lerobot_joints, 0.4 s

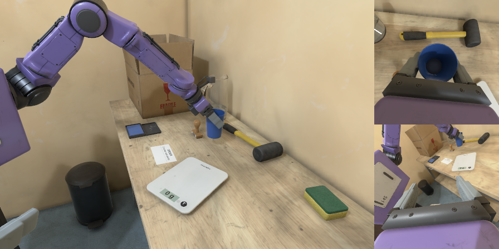R joints 143 40 26 103 50 -79 105, 453 -85 269, -24 92 -30, 95 17 -24, 94. L joints 138 14 -37 94 80 -13 117, 551 611 115, 52 39 -76, 60 -80 0, 76. Torso joints 703. Camera 779 -192 501, -36 82 -44, 92 40 -1
{"right_j1.pos": 142.7, "right_j2.pos": 39.6, "right_j3.pos": 26.2, "right_j4.pos": 103.3, "right_j5.pos": 50.0, "right_j6.pos": -78.9, "right_j7.pos": 104.6, "right_grip.pos": 100, "left_j1.pos": 137.9, "left_j2.pos": 14.4, "left_j3.pos": -36.6, "left_j4.pos": 94.1, "left_j5.pos": 80.0, "left_j6.pos": -12.9, "left_j7.pos": 116.7, "left_grip.pos": 81, "t1.pos": 703.4}

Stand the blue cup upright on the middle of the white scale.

{"right_j1.pos": 142.8, "right_j2.pos": 39.6, "right_j3.pos": 26.2, "right_j4.pos": 103.4, "right_j5.pos": 50.0, "right_j6.pos": -78.8, "right_j7.pos": 104.6, "right_grip.pos": 100, "left_j1.pos": 147.0, "left_j2.pos": 17.5, "left_j3.pos": -25.3, "left_j4.pos": 103.7, "left_j5.pos": 77.9, "left_j6.pos": 4.3, "left_j7.pos": 104.8, "left_grip.pos": 78, "t1.pos": 703.3}
